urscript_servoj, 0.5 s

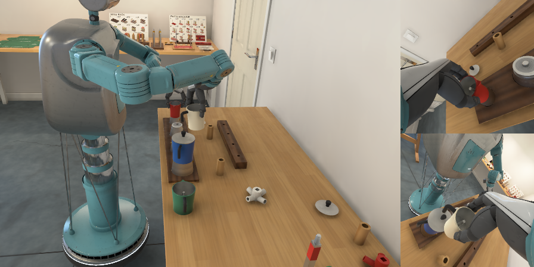R joints 97 61 -84 86 127 -95 -86, 433 -307 1083, 0 0 -100, -43 90 0, 64, tips 15 10 125, 21 92 127, 4 85 125. L joints 59 40 -83 133 21 -99 93, 391 131 913, 0 -1 -100, -99 -14 0, 48, tips 16 -14 124, 21 -77 125, 4 -77 125. Torso joints 340. Base. Camera 280 -1303 1532, 15 87 -48, 99 -14 5
servoj([1.6912, 1.0567, -1.4739, 1.5079, 2.2200, -1.6539, -1.4940]) # right
rq_move(85) # right
set_thumb([0.015, 0.010, 0.125]) # right
set_index([0.021, 0.092, 0.127]) # right
set_middle([0.004, 0.085, 0.125]) # right
servoj([1.0374, 0.6897, -1.4543, 2.3149, 0.3626, -1.7330, 1.6243]) # left
rq_move(126) # left
set_thumb([0.016, -0.014, 0.124]) # left
set_index([0.021, -0.077, 0.125]) # left
set_middle([0.004, -0.077, 0.125]) # left
set_torso([0.340])
set_base([0.000, 0.000, 0.0000])

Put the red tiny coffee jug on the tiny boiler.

servoj([1.6923, 1.0549, -1.4736, 1.5051, 2.2201, -1.6559, -1.4937]) # right
rq_move(124) # right
set_thumb([0.014, 0.018, 0.125]) # right
set_index([0.021, 0.093, 0.127]) # right
set_middle([0.004, 0.077, 0.124]) # right
servoj([1.2758, 0.9739, -1.6455, 2.2108, 0.8245, -0.8089, 0.5623]) # left
rq_move(165) # left
set_thumb([0.018, -0.041, 0.118]) # left
set_index([0.021, -0.059, 0.121]) # left
set_middle([0.004, -0.068, 0.122]) # left
set_base([0.000, 0.000, -0.0001])
